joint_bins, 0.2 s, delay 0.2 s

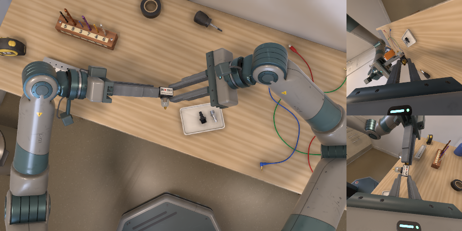R joints 33 59 -13 116 -78 80 -26, 546 -279 983, 24 72 -65, 92 -37 -7, 21. L joints 58 -5 -35 77 -91 90 -163, 572 -225 1009, -36 -81 -47, 54 23 -81, 24. Torso joints 644. Camera 385 -187 1836, 13 -7 -99, -44 -90 1

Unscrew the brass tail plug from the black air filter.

128 128 128 128 128 128 128 0 128 128 128 127 128 128 127 0 128
